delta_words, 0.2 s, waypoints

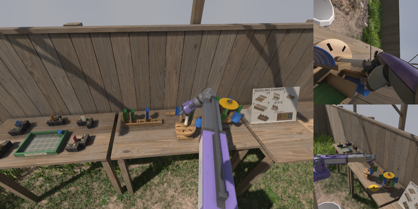R 189 671 730, -33 80 51, -77 9 -63, 4, tips 15 39 121, 23 59 122, 6 56 122, -8 29 64, -17 31 56. Base. Camera 875, 0 63 78, 100 0 0

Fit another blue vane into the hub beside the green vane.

R right 4 away 3 cw 5 close 4t503512495i499494498m499493497r499500499l501500501 B500500500
